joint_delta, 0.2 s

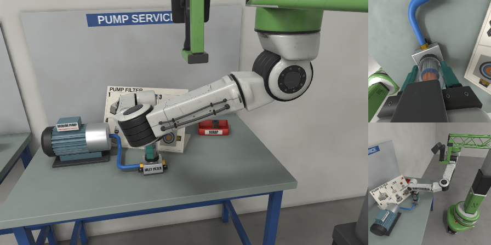R joints -87 70 95 84 -71 -84 -78, 711 321 938, 0 0 -100, 98 -18 0, 57. Torso joints 539. Base. Camera -266 331 1508, 90 -14 -42, -16 -99 -3

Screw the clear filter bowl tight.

R501522527501477528763491
